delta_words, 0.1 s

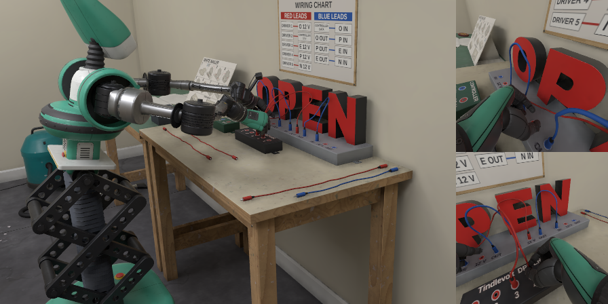R 104 499 1799, 18 70 69, 97 -1 -25, 0, tips 17 40 124, 17 56 125, 6 44 69, -10 40 61, -21 40 55. L 154 491 1982, 70 71 6, 9 0 -100, 8, tips 15 -31 124, 15 -63 125, 7 -44 74, -10 -40 66, -22 -39 59. Base. Camera 578, -2 31 95, 100 6 0

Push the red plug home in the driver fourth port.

R right 1 down 12 tipleft 1 open 1t501516494i502485493m500500498r500500498l500500499 L right 1 down 1 tipaway 0 open 1t500501500i500499500m500500500r500500500l500500500 B500500500
